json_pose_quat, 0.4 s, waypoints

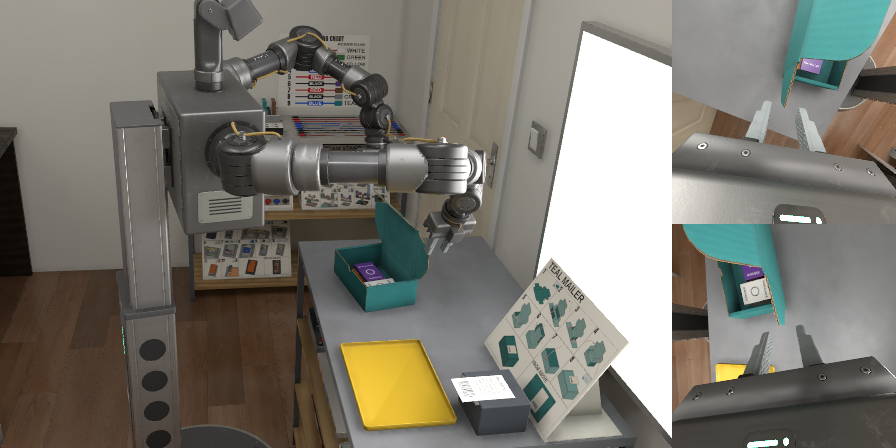R 578 -159 1007, -3 44 -90, 100 3 -2, 34. L 566 195 1021, -1 -26 -97, -100 -4 2, 35. Base. Camera -245 -1581 1821, 33 84 -43, 94 -34 5
{"right": {"position": [0.578, -0.159, 1.007], "rotation": [0.168, -0.679, -0.699, -0.149], "gripper": 0.034}, "left": {"position": [0.566, 0.195, 1.021], "rotation": [0.099, 0.715, -0.687, 0.086], "gripper": 0.035}, "base": [0.000, 0.000, 0.000]}

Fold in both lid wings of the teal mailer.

{"right": {"position": [0.572, -0.136, 0.959], "rotation": [0.150, -0.677, -0.700, -0.169], "gripper": 0.000}, "left": {"position": [0.564, 0.185, 0.986], "rotation": [0.079, 0.708, -0.695, 0.103], "gripper": 0.000}, "base": [0.000, 0.000, 0.001]}
